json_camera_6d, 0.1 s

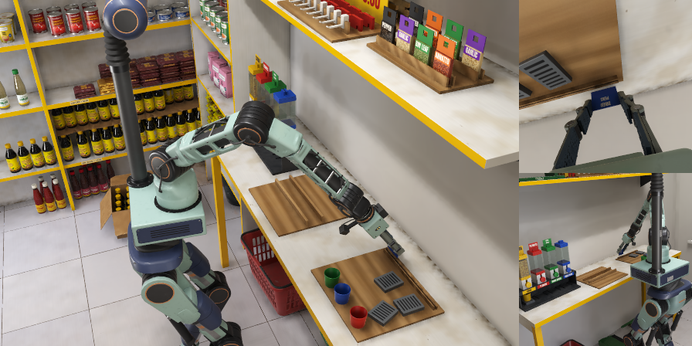R 413 217 1715, 59 54 61, -34 -52 79, 57. Base. Camera 1226, -3 -83 -56
{"arm": {"position": [0.413, 0.217, 1.715], "rotation": [-0.733, 0.669, 0.121, -0.340, -0.515, 0.786], "gripper": 0.057}, "base": [0.000, 0.000, 0.000]}

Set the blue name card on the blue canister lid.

{"arm": {"position": [0.408, 0.205, 1.715], "rotation": [-0.733, 0.669, 0.121, -0.340, -0.515, 0.786], "gripper": 0.053}, "base": [0.000, 0.000, 0.000]}
